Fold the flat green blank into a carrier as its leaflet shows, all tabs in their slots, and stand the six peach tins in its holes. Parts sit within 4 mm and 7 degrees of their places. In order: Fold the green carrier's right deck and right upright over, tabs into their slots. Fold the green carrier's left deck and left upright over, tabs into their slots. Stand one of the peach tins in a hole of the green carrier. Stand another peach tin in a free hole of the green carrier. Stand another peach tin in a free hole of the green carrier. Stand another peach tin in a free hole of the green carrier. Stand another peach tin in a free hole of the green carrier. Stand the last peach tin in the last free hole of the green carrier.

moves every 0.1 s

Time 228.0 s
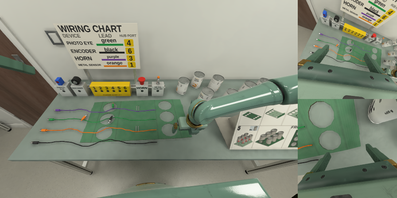C549 R543634314499599514600500505110e605542299 L405545310504578562599487510110e359540234

hold
hold
R500500500500500499476 L502515499497500500500
Re502504499 L504532499495501501495
L505543499493501502500
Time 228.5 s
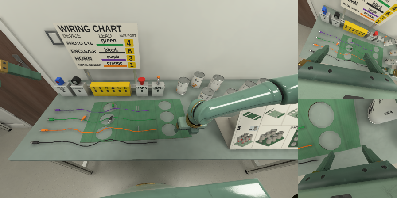C549 R543634314500599514600499505086e605542298 L406552310504580559599488510105e359541232

L506547498492501501497
L507549498491502501500
L506550498491502502497
L506550498492501501500
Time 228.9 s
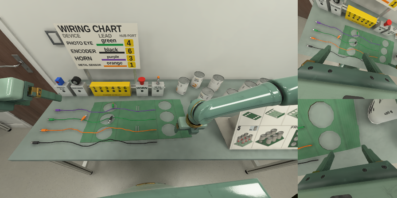C549 R543634314500599514600499505086e605543298 L409573310504588548599491509099e359545233

L506550498492501501497
L506549497491501502500
L506549498491501502497
L506549499492501501500
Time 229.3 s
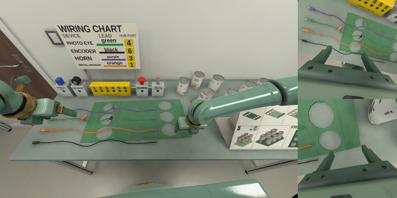C549 R543634314500599514600499505086e605543298 L411596309502593536600495508093e361555238

L506550498492502501497
L506549497492502502500
L506548498492501502497
L506546498492501501500
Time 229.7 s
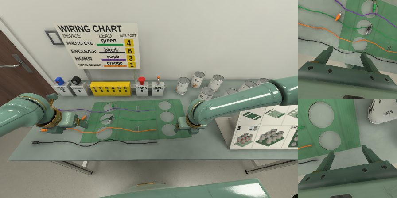C549 R543634314500599514600499505086e605543298 L414618308501597524600498506087e365566242

L506543498492501501500
L504532499494501501500
L503521499497500501500
L502510499499500501500
